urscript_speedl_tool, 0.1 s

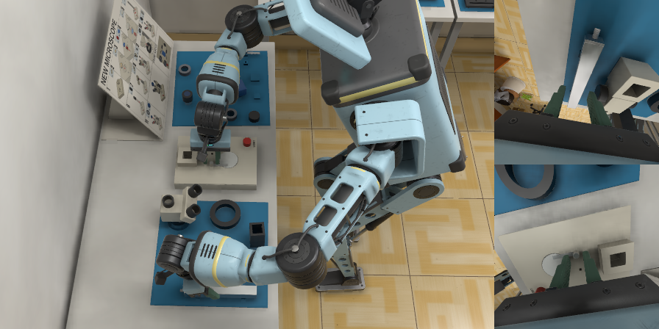R -95 1522 1014, -2 100 -1, -100 -2 0, 24. L -73 1518 619, 42 91 -1, 2 0 100, 42. Base. Camera 1585, 1 84 55, 100 -1 0

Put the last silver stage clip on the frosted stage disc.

speedl(in_tool([-0.206, -0.043, -0.089, 0.00, 0.00, 0.00]), a=5) # right
rq_move(194) # right
speedl(in_tool([0.000, 0.000, 0.000, 0.00, 0.00, 0.00]), a=5) # left
rq_move(159) # left
set_base([0.000, 0.000, 0.00])
